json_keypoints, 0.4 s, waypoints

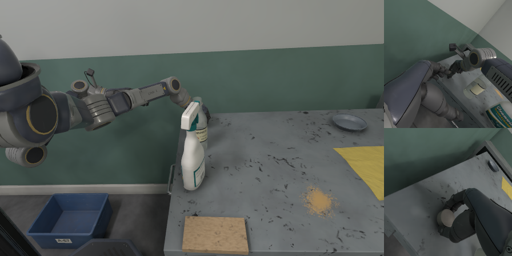R 664 -18 14, 0 0 -100, 91 -42 0, 29, tips 16 21 124, 24 66 125, 6 65 125, -10 43 55, -22 42 51. L 459 124 146, 14 -93 -34, -99 -14 0, 92, tips 15 7 124, 21 -100 125, 4 -100 125, -13 -101 122, -28 -101 104. Camera 90 -635 560, 54 63 -56, 73 -68 -5
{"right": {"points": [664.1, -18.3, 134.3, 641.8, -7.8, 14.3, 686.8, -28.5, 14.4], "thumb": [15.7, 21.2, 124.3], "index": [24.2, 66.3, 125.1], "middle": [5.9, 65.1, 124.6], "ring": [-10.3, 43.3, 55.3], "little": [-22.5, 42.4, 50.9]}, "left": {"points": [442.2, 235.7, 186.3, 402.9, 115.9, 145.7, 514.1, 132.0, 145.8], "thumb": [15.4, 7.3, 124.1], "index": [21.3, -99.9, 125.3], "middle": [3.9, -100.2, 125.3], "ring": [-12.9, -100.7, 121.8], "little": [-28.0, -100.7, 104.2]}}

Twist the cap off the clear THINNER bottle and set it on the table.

{"right": {"points": [663.4, -18.5, 132.5, 638.5, -7.0, 12.6, 688.1, -29.9, 12.5], "thumb": [15.6, 17.8, 124.2], "index": [24.7, 69.3, 125.1], "middle": [6.2, 68.2, 124.7], "ring": [-10.4, 43.5, 55.1], "little": [-22.1, 42.3, 51.2]}, "left": {"points": [442.3, 235.7, 186.4, 403.0, 115.9, 145.9, 514.2, 132.1, 145.9], "thumb": [15.4, 7.9, 123.9], "index": [21.2, -99.1, 125.1], "middle": [4.0, -100.1, 125.5], "ring": [-12.8, -100.9, 121.8], "little": [-28.0, -100.8, 103.9]}}
